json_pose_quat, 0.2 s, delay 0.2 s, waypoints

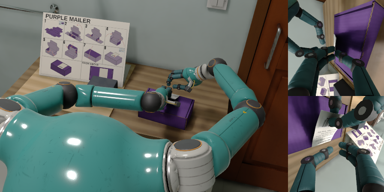R 655 -105 141, 24 70 -67, -12 71 69, 14, tips 0 -16 145, 12 15 146, -12 15 146. L 583 -91 121, 83 -10 -56, -55 8 -83, 0, tips 0 5 146, 12 -10 146, -12 -9 146. Base. Camera -446 -235 995, 75 17 -64, 26 -97 4
{"right": {"position": [0.655, -0.105, 0.141], "rotation": [0.134, -0.010, 0.915, 0.380], "gripper": 0.014, "thumb": [0.000, -0.016, 0.145], "index": [0.012, 0.015, 0.146], "middle": [-0.012, 0.015, 0.146]}, "left": {"position": [0.583, -0.091, 0.121], "rotation": [0.316, -0.581, 0.664, -0.350], "gripper": 0.000, "thumb": [0.000, 0.005, 0.146], "index": [0.012, -0.010, 0.146], "middle": [-0.012, -0.009, 0.146]}, "base": [0.000, 0.000, 0.000]}

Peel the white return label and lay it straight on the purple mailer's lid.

{"right": {"position": [0.653, -0.091, 0.116], "rotation": [0.135, -0.008, 0.915, 0.379], "gripper": 0.009, "thumb": [0.000, -0.014, 0.145], "index": [0.012, 0.012, 0.146], "middle": [-0.012, 0.013, 0.146]}, "left": {"position": [0.576, -0.090, 0.103], "rotation": [0.266, -0.605, 0.689, -0.299], "thumb": [0.000, 0.000, 0.143], "index": [0.012, -0.006, 0.145], "middle": [-0.012, -0.003, 0.144]}, "base": [0.001, 0.000, 0.000]}
